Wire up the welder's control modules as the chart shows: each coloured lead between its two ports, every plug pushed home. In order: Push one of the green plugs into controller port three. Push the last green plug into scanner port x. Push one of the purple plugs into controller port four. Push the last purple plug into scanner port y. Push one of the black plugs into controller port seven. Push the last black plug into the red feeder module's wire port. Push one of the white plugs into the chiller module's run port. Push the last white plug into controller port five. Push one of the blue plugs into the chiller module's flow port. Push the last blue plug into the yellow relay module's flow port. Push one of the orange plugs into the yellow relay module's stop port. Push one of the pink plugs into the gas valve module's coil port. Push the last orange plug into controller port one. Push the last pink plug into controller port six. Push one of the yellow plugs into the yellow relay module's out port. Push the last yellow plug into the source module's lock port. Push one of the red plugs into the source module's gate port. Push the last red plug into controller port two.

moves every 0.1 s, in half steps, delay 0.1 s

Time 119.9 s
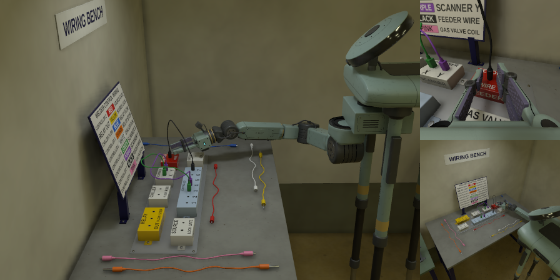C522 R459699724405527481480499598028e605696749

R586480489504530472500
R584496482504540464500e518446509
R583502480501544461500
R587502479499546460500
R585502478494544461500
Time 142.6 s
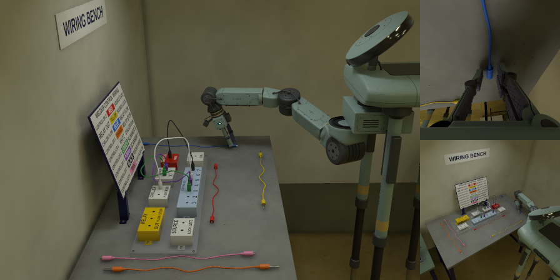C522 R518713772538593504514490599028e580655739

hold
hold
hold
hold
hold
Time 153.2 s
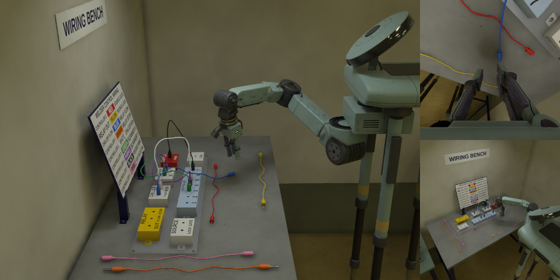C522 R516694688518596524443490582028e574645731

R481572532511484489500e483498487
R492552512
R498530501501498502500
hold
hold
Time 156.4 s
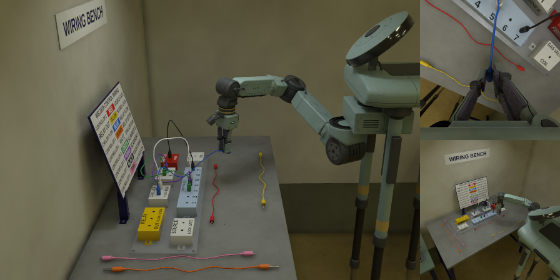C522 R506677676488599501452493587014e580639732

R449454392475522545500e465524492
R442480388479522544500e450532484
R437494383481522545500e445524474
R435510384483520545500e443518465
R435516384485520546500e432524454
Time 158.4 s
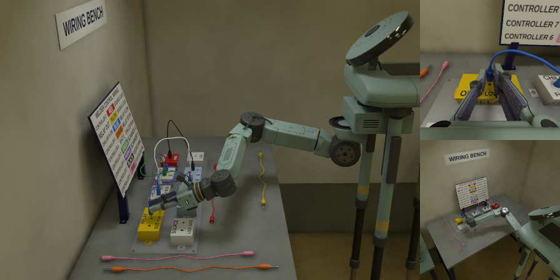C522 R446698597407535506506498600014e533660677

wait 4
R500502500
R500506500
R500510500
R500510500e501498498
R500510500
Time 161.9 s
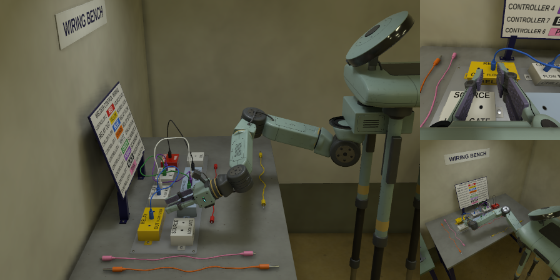C522 R463695593410544506506497600028e534655678

R585506428502500442500
R588506423500500440500
R587506427500502442500
R590506425500502440500
R585506426500502442500
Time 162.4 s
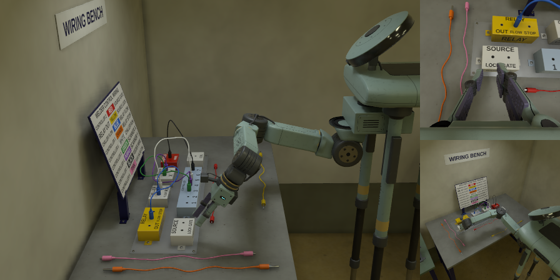C522 R489696571451587508504494600028e533655655

R585504426500502442500e513502410
R587504429502502442500e521492410
R589502427502502442500e527492404
R587504429502504442500e531504403
R582504430501504444500e538510403
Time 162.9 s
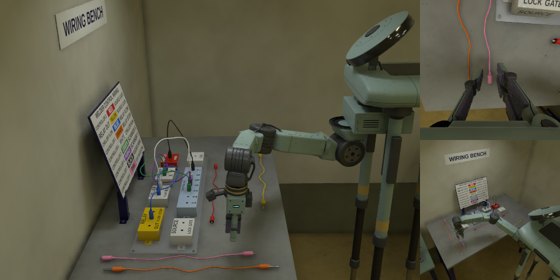C522 R513697551505599509502491600028e539655629

R577514432500504448500e541522408
R566526444500504456500
R538538469501502475500
R513544489500500492500
R501528498
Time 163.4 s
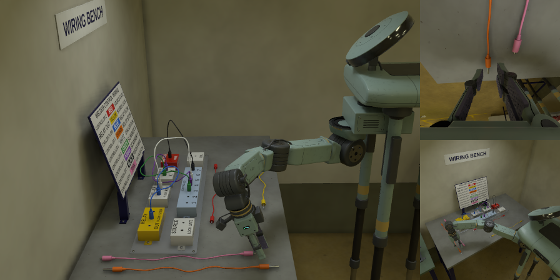C522 R527704539536593510501489599028e546662613

hold
hold
R499500502
hold
R500500500
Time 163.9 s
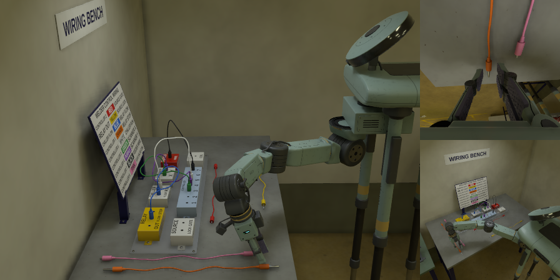C522 R527706539536593509501489599028e545663613

hold
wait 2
R501518498500502500500
R499536498
R498540499
R499532502500502500472
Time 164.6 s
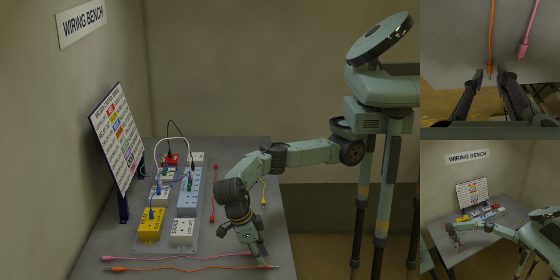C522 R527709539536593509502489599028e545665614

R499518502
hold
hold
hold
hold
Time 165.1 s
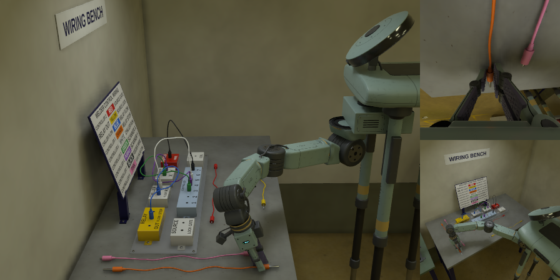C522 R527714539536593509503489599014e544667615

hold
hold
R500472500498498506500
R498442501496498513500
R494418513495498524500
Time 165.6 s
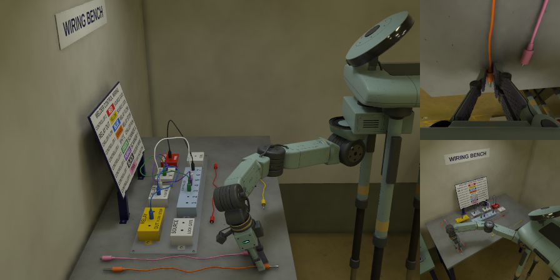C522 R527710539533594508503490599014e543663616

R491410524495498532500
R485410537496498536500
R482408549499498539500
R480410557499498541500
R479412561501498542500
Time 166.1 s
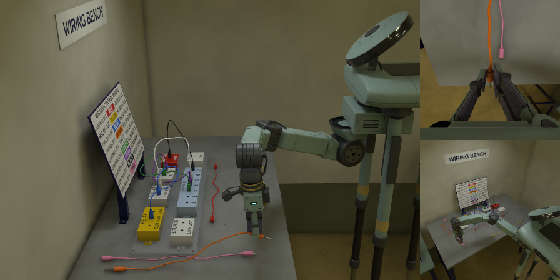C522 R523686548500600505503495600014e542643633

R473412567502498546500e512432574
R468420570501498548500e504458574
R457432579500500552500e501470584
R449450585500500552500e498488589
R439468591499500556500e493504598
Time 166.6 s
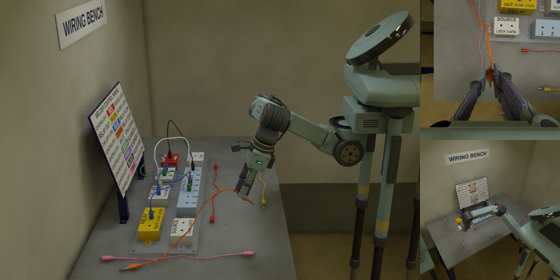C522 R516666566459591504504497600014e543632651

R431486597501502556500e488522603
R427506596500502552500e496522603
R424520593500502550500e498536603
R425528589502500546500e497552593
R420536584500502544500e502548588
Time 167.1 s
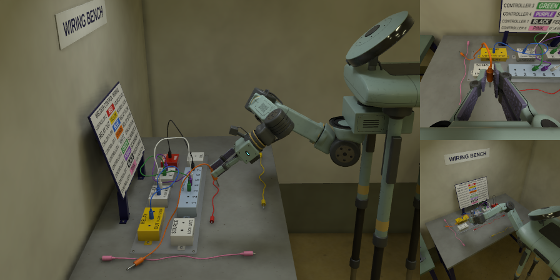C522 R497663592420559504505500600014e542637679

R416548564499502533500
R418558539500500521500
R422564520
R427566509
R433560502e488524490
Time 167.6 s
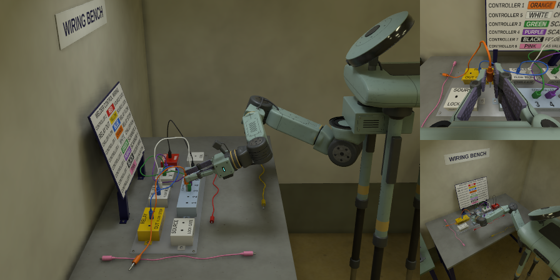C522 R472679607407536505505501600014e540652694

R437554501e491514489
R443544503e491518489
R443538503e490524491
R446526501e491520489
R450514500e493514490
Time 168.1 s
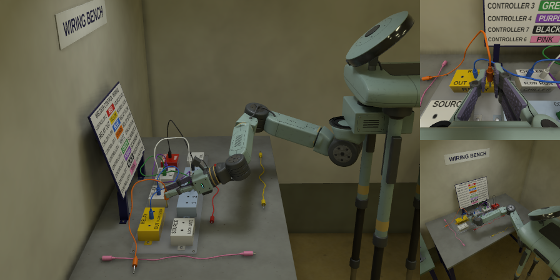C522 R456692608407537505505501600014e538657691

R456508500e493510488
R463506500
R477502500
hold
hold
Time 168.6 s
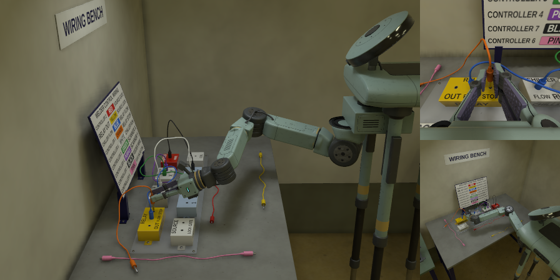C522 R447694609407537505505501600014e536659689

hold
hold
R500498500499500502500
hold
hold
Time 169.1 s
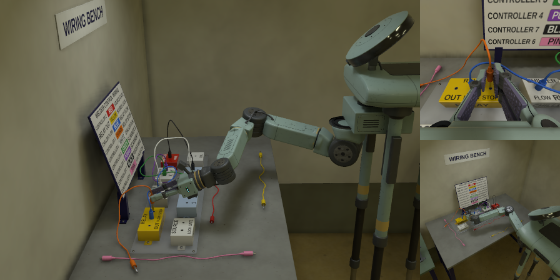C522 R447693609407536504505501600014e536659689

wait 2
R502502501
R504504499501500502500
R502508501501500504500
R500512500499500502500
R500512500
R500510500
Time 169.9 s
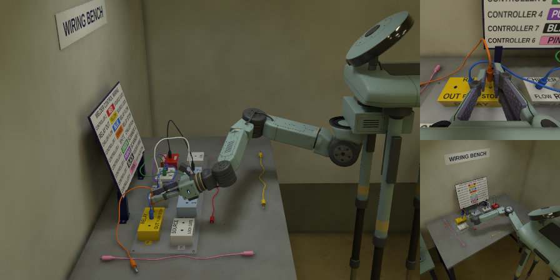C522 R447695609406534504505501600014e536661690

R500512500
R500512500
R500510500
R500512500
R500516500
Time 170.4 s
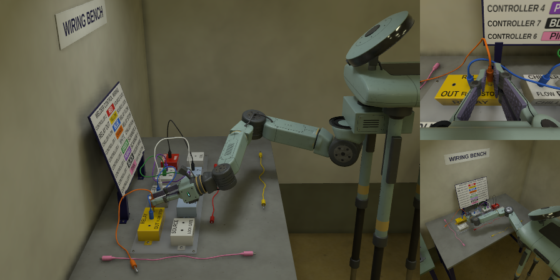C522 R447697609406534504505501600014e536662690

R500518500
R500518500
R500518500
R498520499
R498524499
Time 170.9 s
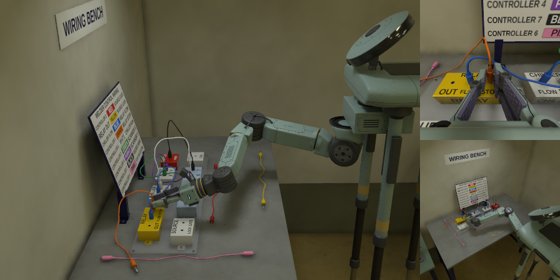C522 R447700609406533504505501600014e536664689

R498528499
R498532499
R498526499
R500522500
R500524500e499504498
